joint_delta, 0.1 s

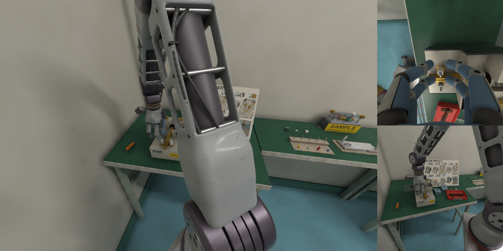R joints 24 26 115 2 40 35, 731 -195 930, -1 3 -100, 49 -87 -3, 23, tips 18 -19 147, 18 19 147, -18 17 146, -18 -17 146. Torso joints 403. Base. Head -50 37. Camera 270 123 1388, 51 -62 -60, -77 -64 0

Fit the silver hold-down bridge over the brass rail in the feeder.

R516468495492539501501t500500500i500500500m500501501r500498501 B500500500
